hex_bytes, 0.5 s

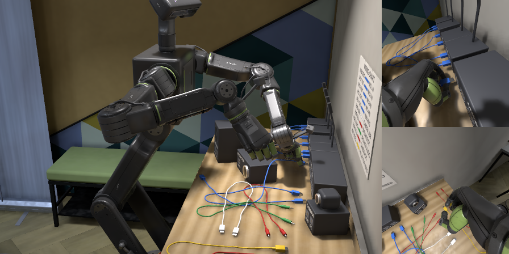R 216 506 1142, 38 83 39, 41 23 -88, 5, tips 18 32 106, 18 62 107, 7 43 74, -10 41 66, -21 39 59. L 445 766 1620, 42 91 -4, -13 2 -99, 3, tips 17 -34 107, 18 -60 109, 6 -45 62, -10 -43 56, -22 -42 51. Base. Camera 794, 0 35 94, 100 0 0

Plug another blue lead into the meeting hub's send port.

7FC7FC7FC800800800F338008008008008008008008008008008008008008008007F77F87FB800800800FFF7F488F8827DD78389A8008018028007F37F38017FB7F8800800800
